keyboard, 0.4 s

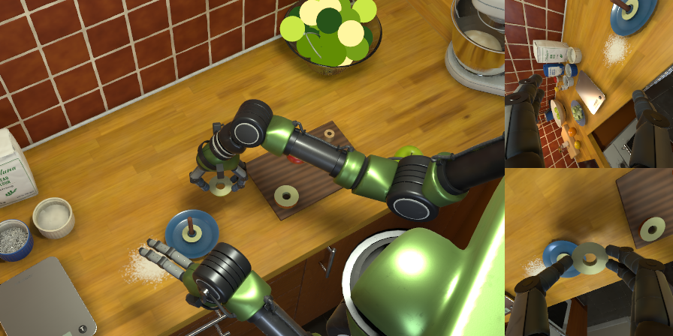R -57 1313 755, 0 100 0, 99 0 15, 47, tips 0 -32 145, 12 32 147, -12 32 147. L -142 1228 505, -63 62 46, 50 78 -37, 126, tips 0 75 145, 12 -74 147, -12 -74 147. Camera 1443, 1 85 52, 100 -1 0

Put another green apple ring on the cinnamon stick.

R> a47 f5 s48 x14
